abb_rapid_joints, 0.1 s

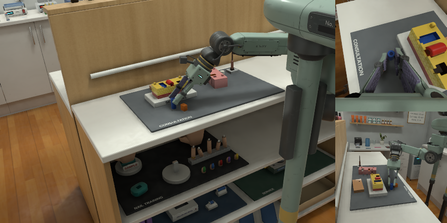R joints 47 93 -77 131 -83 56 6, 593 274 47, 12 66 -74, 98 -17 1, 17. Torso joints 578. Base. Camera -405 555 525, 87 -21 -45, -28 -96 -8
MoveAbsJ [46.8,93.0,-76.9,130.5,-83.3,56.3,5.6], vmax, fine, tool0;
g_MoveTo 16.9;
Set_torso [578.1];
Set_base [0.0,0.0,0.0];

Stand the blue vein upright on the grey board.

MoveAbsJ [46.6,93.4,-76.7,130.4,-83.2,56.5,6.2], vmax, fine, tool0;
g_MoveTo 10.3;
Set_base [0.0,0.1,0.0];
